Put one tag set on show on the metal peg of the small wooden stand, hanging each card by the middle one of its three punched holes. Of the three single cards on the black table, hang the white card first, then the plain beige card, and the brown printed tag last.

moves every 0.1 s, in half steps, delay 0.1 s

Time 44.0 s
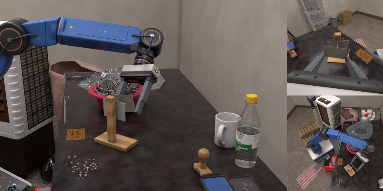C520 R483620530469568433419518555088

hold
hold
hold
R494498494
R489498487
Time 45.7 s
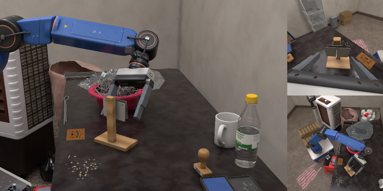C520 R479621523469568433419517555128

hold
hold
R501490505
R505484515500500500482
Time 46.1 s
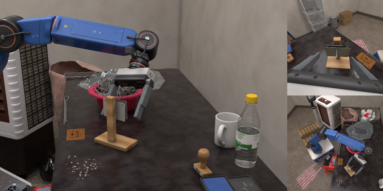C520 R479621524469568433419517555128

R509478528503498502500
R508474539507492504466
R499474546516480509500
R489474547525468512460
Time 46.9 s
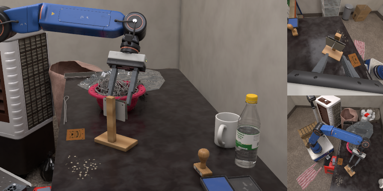C520 R477614538481581444403495525057

R446496522542428510500
R442500520540426507492
R440502516537426500500
R438504515533424494500
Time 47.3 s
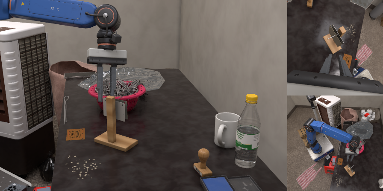C520 R467615543498594465406487470029

R438506511528424488500
R440510507522426482500
R447514504515430478500
R456518500509434475500
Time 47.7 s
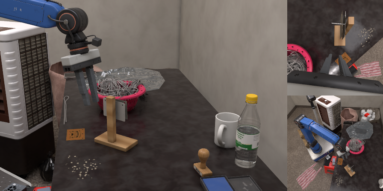C520 R454617545519598489436504424029

R467522497502438471500
R475526495496442468500
R488532493488446468500
R501536491483452469500
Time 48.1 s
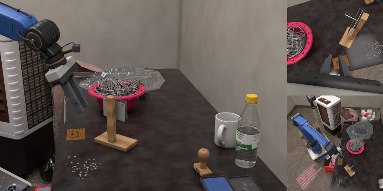C520 R446623544543590507484515402029

R510538490481460473500
R514534487482470478500
R517528491486480488500
R512518495491488495500
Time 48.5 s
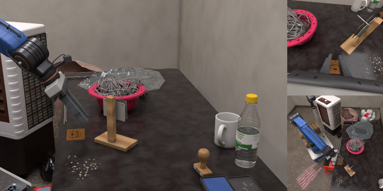C520 R449632542555583509512503401029

R505508499
hold
hold
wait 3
R502498504
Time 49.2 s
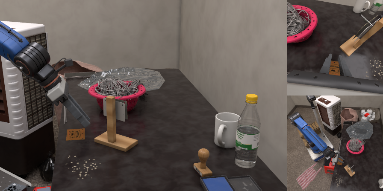C520 R450634541556582509516500401029

hold
hold
hold
R499508502
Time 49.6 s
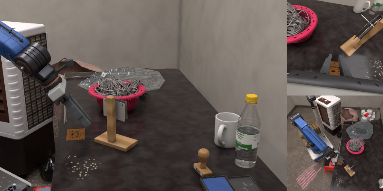C520 R450634541556582509516500401029

R499520502
R500530500501498498500
R500530500
R498524499
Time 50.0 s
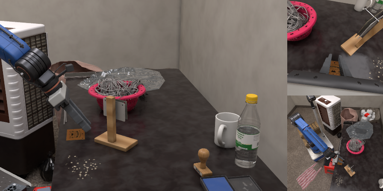C520 R450638541556582510516501401029

R497512501498500499500
R499502502
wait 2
R495500501
R491500499
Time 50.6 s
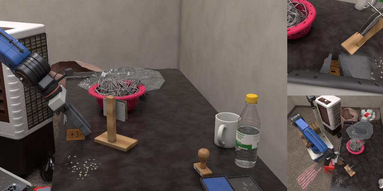C520 R450642541557582510517500401028

R482500499
R474500497
R465500496
R462500494
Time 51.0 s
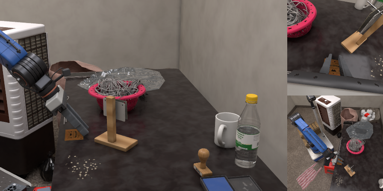C520 R448642541557581510516500401029

R462500494
R464500495
R474500497
R484500500
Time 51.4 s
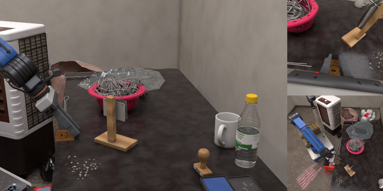C520 R440642539557581510516500401029

R496500502
R505498503
R505492503499500502500
R502486504500500504510
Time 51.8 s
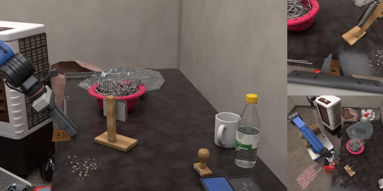C520 R438642539557582510517500401029

R495478501498500512500
R488474500496500523534
R484480500494500531500
R485490498493500537540
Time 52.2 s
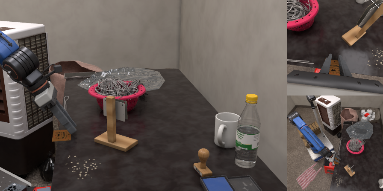C520 R438639539551585509517500401029

R486498497493500540523
R484500496492500542533
R485498498492500542500
R485496498493500540500
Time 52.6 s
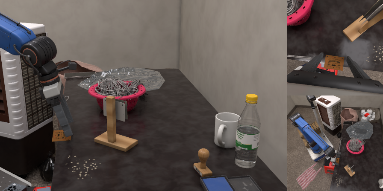C520 R434638539523597504517500401106

R482498499493500540500
R479498497493500540500
R476498498493500540500
R471498498493500540500
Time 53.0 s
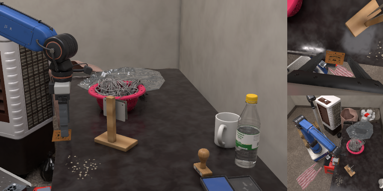C520 R431638538498600500516500401106

R471498498492500542500
R472498496492500542500
R474498497493500540500
R474496497494500538500
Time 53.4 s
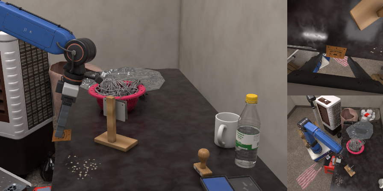C520 R425638537466594494516500401106

R479494497495500534500
R485494498495500525500
R491496499498500512500
R495496501500500504500
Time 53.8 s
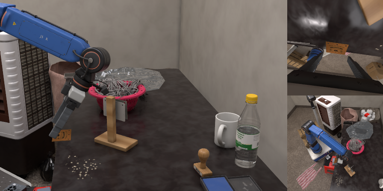C520 R421638536447584491516500401106

R497496501
hold
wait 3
R498496499
hold
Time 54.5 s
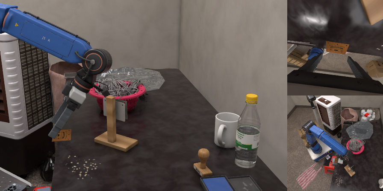C520 R421638536444582491516500401106

hold
hold
R496504500
R493512500
R493520500
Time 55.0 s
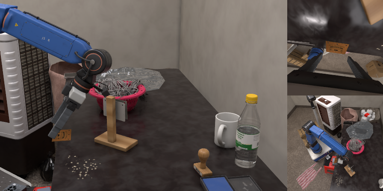C520 R420638536444582491516500401106

R495526501
R497522501
R499514502
R500506500
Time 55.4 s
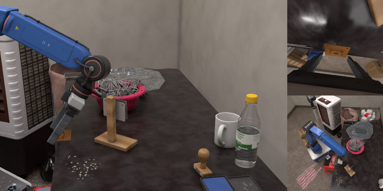C520 R419643536443582491516500401106

hold
hold
R499496502500500500478
hold
hold
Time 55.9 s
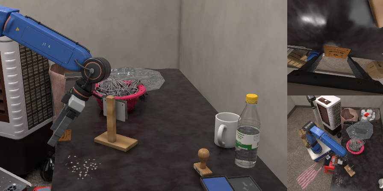C520 R419645536443582491516500401106

hold
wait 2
R497494501
R497486501
R499476502
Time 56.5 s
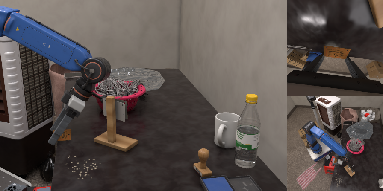C520 R419645536443582491516500401088

R500462500
R498452499
R497456501
R499468502
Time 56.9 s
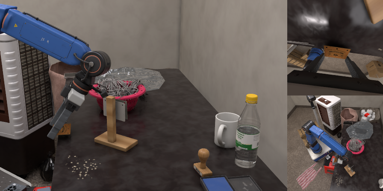C520 R419639536444582491516500401088

hold
hold
R497496501
hold
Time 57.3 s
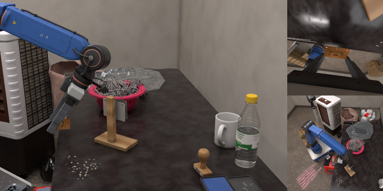C520 R419634536443582491516500401088

hold
R500496500
R502490501498500499500
R502478501496502495500
R506458501490506490500
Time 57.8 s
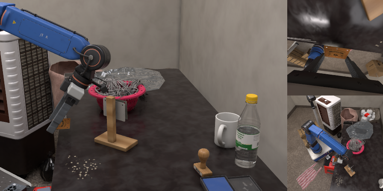C520 R419634536443582490516500401088

R512440500484512484500
R518424501477520480500
R527414502468528475500
R536414505463534472500
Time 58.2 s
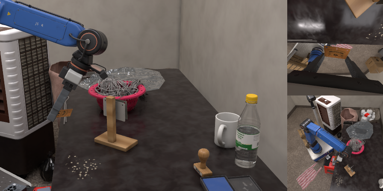C520 R422622536451586485507487401088

R544418507463538472500
R552428506464542470500
R560440509464542470500
R566450510466544471500
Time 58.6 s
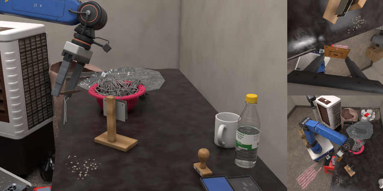C520 R432606537464589473475463411088

R571458513467544469500
R574468512470544469500
R578478512470544469500
R580486509470546467500
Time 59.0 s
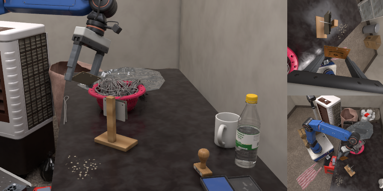C520 R447597539472588462440453436088

R579494511472546468500
R577502507472546468500
R575512506473548466500
R570518503473548466500
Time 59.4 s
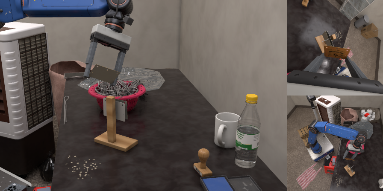C520 R464596541477585452413460471088

R564524500473546466500
R559530497472546468500
R551536495472546468500
R542542487474546469500
